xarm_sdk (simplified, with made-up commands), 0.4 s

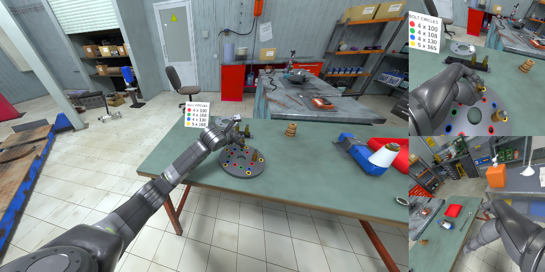R 298 -457 380, 73 41 -54, 39 -91 -15, 96, tips 15 -12 123, 21 106 124, 4 106 125, -13 107 122, -28 104 102. L 647 149 67, 43 -59 -69, -80 -60 1, 14, tips 15 -32 124, 24 -61 125, 6 -61 125, -11 -43 56, -22 -42 50. Base. Head 29 29. Camera 140 42 465, 70 42 -58, 47 -88 -7
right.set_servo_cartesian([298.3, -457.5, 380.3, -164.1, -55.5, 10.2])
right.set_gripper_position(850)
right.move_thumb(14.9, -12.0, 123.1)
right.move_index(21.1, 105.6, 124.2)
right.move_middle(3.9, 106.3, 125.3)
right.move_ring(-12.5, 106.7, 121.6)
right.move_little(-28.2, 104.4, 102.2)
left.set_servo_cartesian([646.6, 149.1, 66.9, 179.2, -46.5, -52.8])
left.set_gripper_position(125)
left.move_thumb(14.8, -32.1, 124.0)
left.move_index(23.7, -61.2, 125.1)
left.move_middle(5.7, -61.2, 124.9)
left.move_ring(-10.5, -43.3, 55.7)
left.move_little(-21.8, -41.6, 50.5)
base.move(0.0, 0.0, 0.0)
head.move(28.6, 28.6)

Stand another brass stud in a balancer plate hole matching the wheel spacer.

right.set_servo_cartesian([298.5, -457.2, 380.4, -164.1, -55.6, 10.2])
left.set_servo_cartesian([646.5, 148.6, 62.5, 179.1, -46.3, -52.5])
left.set_gripper_position(0)
left.move_thumb(16.1, -44.9, 120.2)
left.move_index(22.7, -55.1, 123.3)
left.move_middle(5.8, -54.9, 122.3)
left.move_ring(-10.3, -42.8, 55.8)
left.move_little(-21.4, -41.5, 50.5)
